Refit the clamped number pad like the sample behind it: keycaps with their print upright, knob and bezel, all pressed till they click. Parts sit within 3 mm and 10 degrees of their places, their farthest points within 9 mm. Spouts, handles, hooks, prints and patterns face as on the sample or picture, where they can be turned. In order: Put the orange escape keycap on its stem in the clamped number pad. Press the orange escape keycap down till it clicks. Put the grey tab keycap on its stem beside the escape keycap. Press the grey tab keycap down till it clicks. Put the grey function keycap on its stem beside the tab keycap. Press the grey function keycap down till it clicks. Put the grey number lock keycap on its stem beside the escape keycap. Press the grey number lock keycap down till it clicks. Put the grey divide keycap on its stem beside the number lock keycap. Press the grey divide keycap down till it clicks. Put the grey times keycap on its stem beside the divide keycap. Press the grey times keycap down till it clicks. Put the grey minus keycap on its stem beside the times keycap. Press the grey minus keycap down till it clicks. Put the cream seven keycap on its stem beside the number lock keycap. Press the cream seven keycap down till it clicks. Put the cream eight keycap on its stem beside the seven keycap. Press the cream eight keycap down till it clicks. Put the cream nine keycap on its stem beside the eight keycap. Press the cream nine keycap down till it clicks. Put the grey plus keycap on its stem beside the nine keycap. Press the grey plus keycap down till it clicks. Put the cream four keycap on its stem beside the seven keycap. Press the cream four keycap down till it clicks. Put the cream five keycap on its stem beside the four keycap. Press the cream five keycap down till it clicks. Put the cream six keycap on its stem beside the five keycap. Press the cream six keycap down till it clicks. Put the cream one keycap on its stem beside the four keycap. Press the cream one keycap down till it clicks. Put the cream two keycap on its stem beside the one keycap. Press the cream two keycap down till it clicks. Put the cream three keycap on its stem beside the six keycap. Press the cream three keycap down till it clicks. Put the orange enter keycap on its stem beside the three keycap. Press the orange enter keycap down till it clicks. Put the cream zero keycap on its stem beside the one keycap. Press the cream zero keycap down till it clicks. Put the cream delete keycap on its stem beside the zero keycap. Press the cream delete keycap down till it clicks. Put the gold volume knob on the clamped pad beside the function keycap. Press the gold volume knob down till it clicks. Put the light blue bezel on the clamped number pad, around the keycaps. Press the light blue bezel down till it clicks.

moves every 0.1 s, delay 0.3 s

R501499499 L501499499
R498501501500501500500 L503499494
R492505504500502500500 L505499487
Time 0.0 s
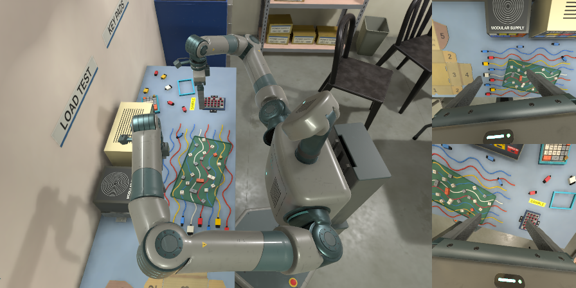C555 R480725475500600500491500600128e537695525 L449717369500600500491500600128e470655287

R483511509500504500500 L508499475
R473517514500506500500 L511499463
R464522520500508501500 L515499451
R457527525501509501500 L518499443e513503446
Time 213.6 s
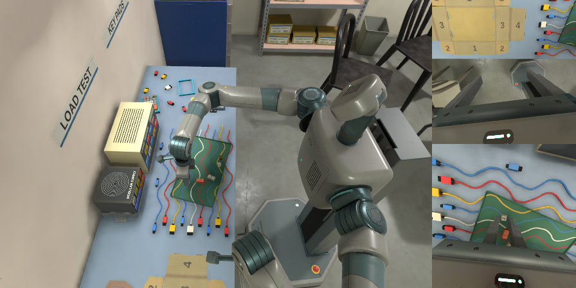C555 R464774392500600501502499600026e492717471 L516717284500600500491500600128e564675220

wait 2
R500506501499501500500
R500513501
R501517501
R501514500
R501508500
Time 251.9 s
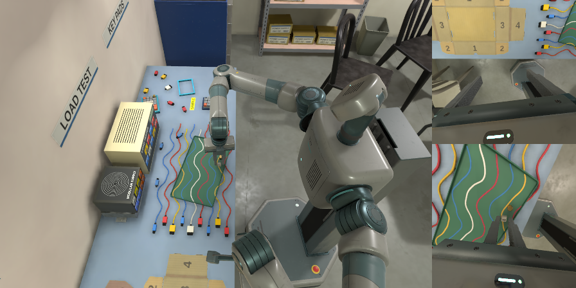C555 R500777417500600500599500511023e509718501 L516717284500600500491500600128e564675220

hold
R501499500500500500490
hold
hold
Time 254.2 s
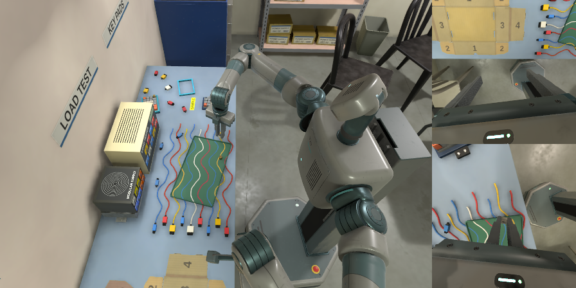C555 R502770458500600500582500443016e546707533 L516717285500600500491500600128e564675220

R504499557501524501500
R505499558501524501500
R505499557500524501500
R505499558500524500500
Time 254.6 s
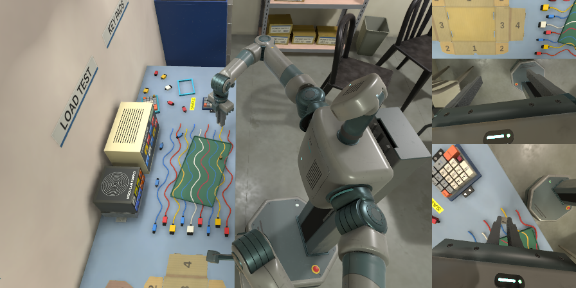C555 R503770477500600500563499422016e563703540 L516717285500600500491500600128e564675220

R505499557500523500500
R505499557501523500500
R504499555501523500500
R504499551501524500500
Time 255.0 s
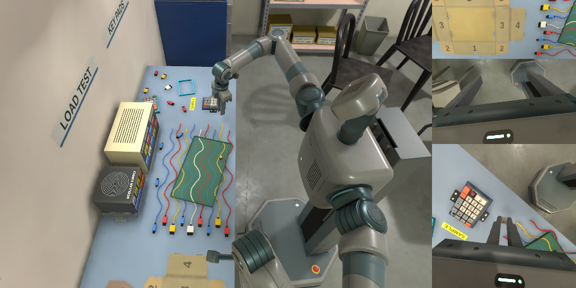C555 R504770494500600499542499409016e574699542 L516717285500600500491500600128e564675220

R504501540501524500500e515498502
R503502529501523500500
R502502517501516500500
hold
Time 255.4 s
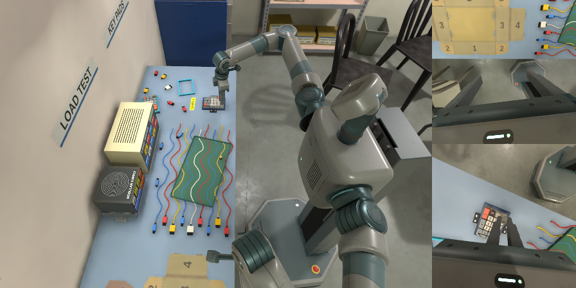C555 R505770515500600499512499401016e585694543 L516717285500600500491500600128e564675220

hold
hold
hold
hold
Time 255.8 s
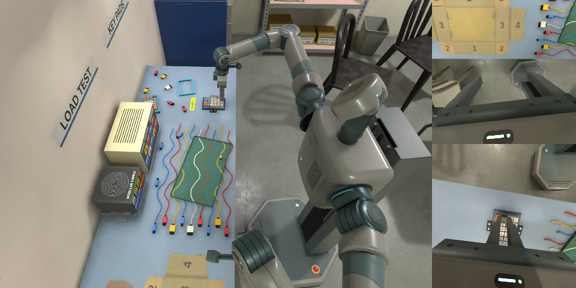C555 R505771521500600500495500400016e587695544 L516717285500600500491500600128e564675220

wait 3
R501504498
R501509498500500501500
R501511498
R501509499500500501510
R501505499500500500504
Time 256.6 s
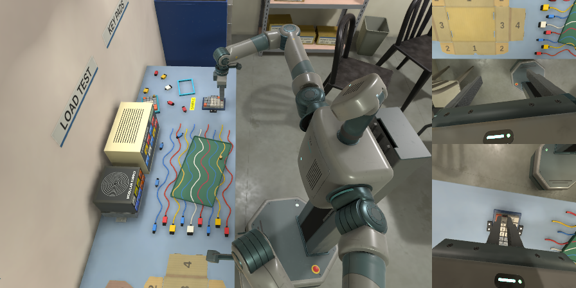C555 R505772520500600500495500400016e587695544 L516717285500600500491500600128e564675220

hold
R501500499
hold
hold
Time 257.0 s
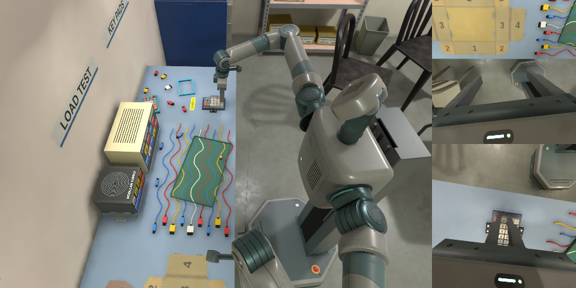C555 R505775520500600500495500400020e587695544 L516717285500600500491500600128e564675220

hold
hold
R501497500
R502495500500500500480
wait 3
R501500499
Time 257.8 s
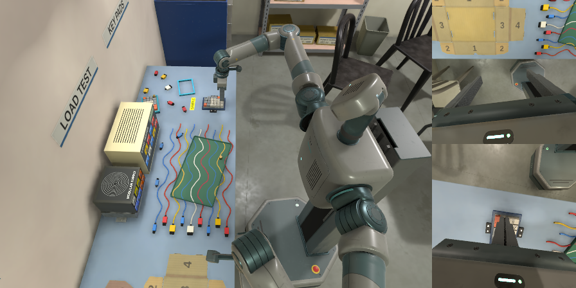C555 R506774520500600500495500400000e587695544 L516717285500600500491500600128e564675220

R501506499
R501513499
R501519499
R500524500
R500525500
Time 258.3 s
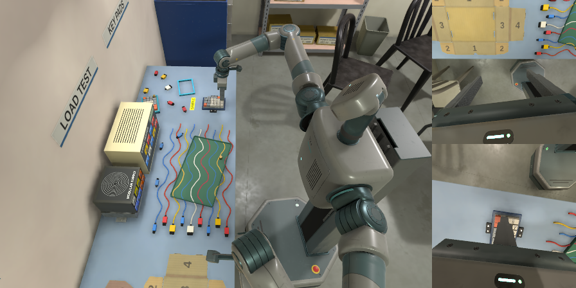C555 R506775520500600500495500400000e587695544 L516717285500600500491500600128e564675220

hold
hold
hold
hold
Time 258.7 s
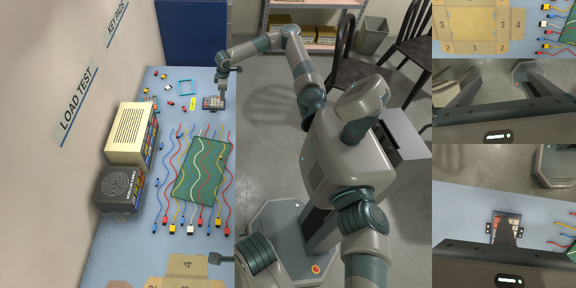C555 R506775520498600501494501400000e586694544 L517717284500600500491500600128e564675220

hold
R501511500
R501498499
R500488494499503499500
R500481485499506500524
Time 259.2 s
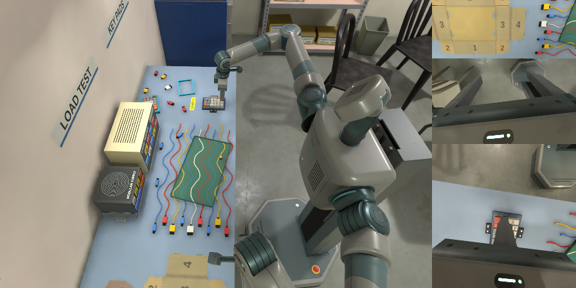C555 R506775520499600501494501400000e586695543 L517717284500600500491500600128e564675220

R500480467499512501500
R500486450500516501500
R499494438500519500500
R497499434500520500500
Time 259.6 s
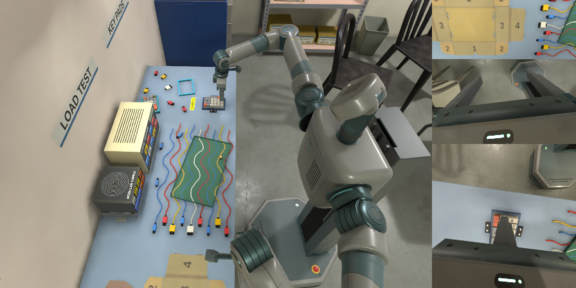C555 R505773519500600500492500400000e586695543 L516717285500600500491501600128e564676220

R497500433500521500500
R498500433499521500500
R499499433499521500500
R499499434499521500500e446514486
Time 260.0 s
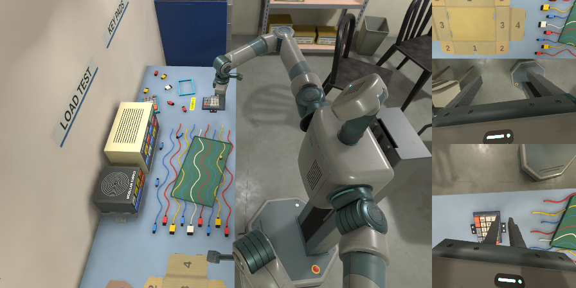C555 R505770500500600500472500404024e578697543 L516717284500600500491500600128e564675220

R498499434499521500500e443515482
R497499434500521500500e438516477
R498499433500521500500e435517472
R498500433499521500500e435517467
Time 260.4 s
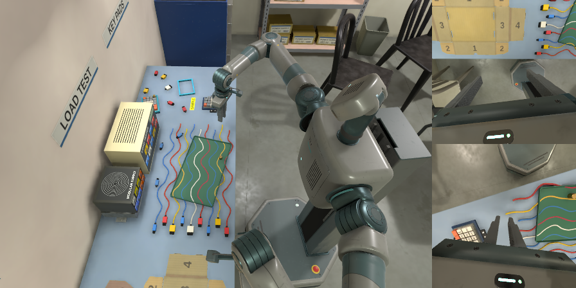C555 R504770475499600500447500415024e558704538 L516717285500600500491500600128e564675220

R498500433499521500500e436516464
R498499434499521500500
R498499437499521500500
R499501442499521500500
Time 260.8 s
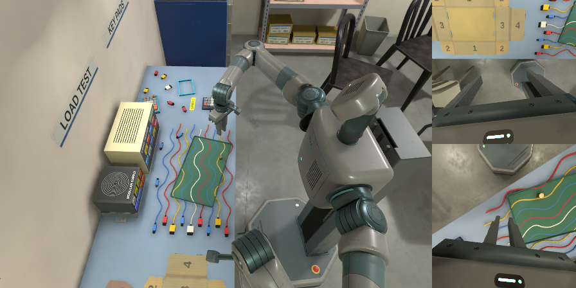C555 R503770453499600500428500430024e537709528 L516717285500600500491500600128e564675220

R499505454500521500500
R500509468500520500500
R500508483500515500500
hold
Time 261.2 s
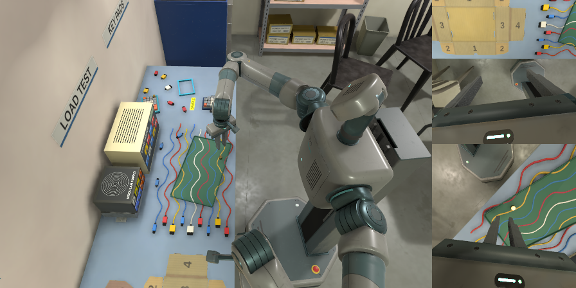C555 R503770434499600500415500447024e522713516 L516717284500600500491500600128e564675220

R501501499499503500500
hold
hold
R501500500
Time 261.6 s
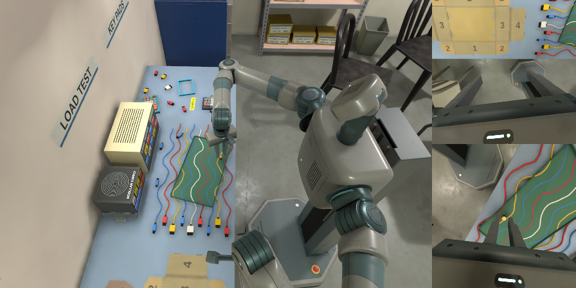C555 R502773426500600501407500464024e515716509 L516717284500600500491500600128e564675220

hold
hold
hold
hold
hold
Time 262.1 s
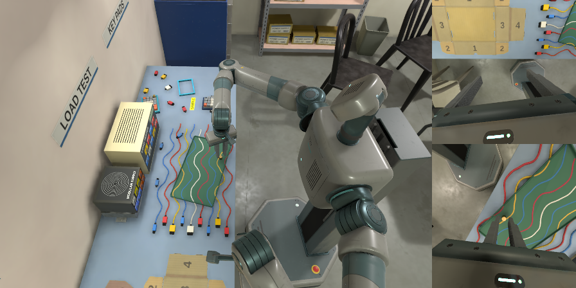C555 R502773426500600500407500464024e515717509 L516717284500600500491500600128e564675220

R500506501
R500512502500501500500
R500516502
R500514502
R501509501
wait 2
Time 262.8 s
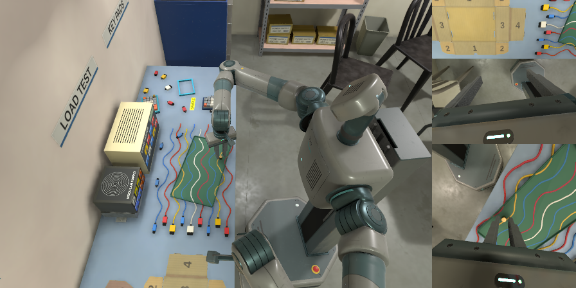C555 R502777426500600500406500465024e516719509 L516717284500600500491500600128e564675220

R501499500500500500488
hold
hold
hold
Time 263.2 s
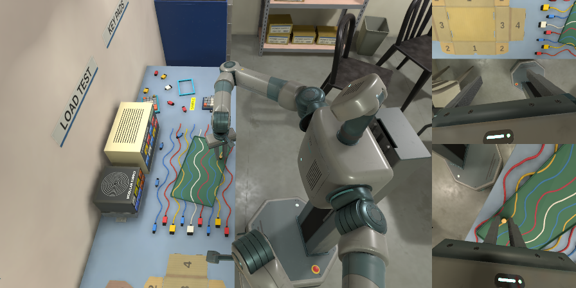C555 R502778426500600500406500465024e517720509 L516717284500600500491500600128e564675220

R501492501
R501484503
R499475513e506482511
R496472526e516478520
R493478544e531478531
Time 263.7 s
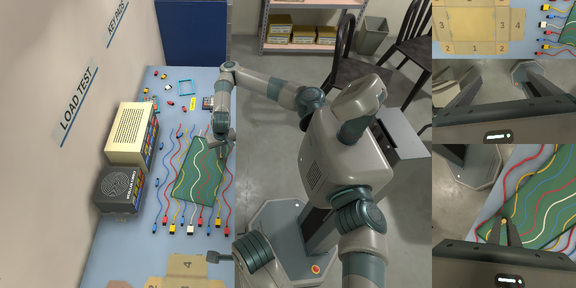C555 R502777426500600500406500465015e516719510 L516717284500600500491500600128e564675220

R491487557
R490494565
R489497568
R489499568
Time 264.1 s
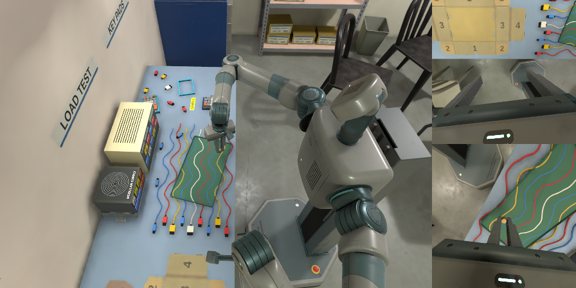C555 R500769436500600500406500465015e525712519 L516717284500600500491500600128e564675220

R489500568
R489500568
R489499568
R489499568
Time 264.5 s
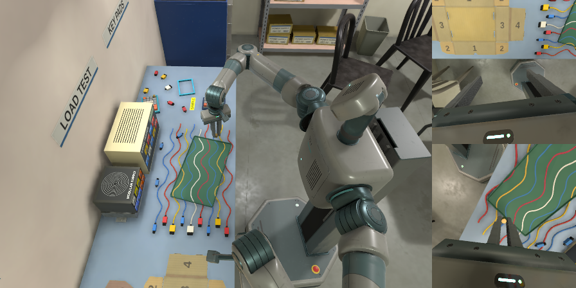C555 R496769458500600499406500465015e543708531 L516717285500600500491500600128e564675220

R489499568
R489499568
R489499567
R489499567
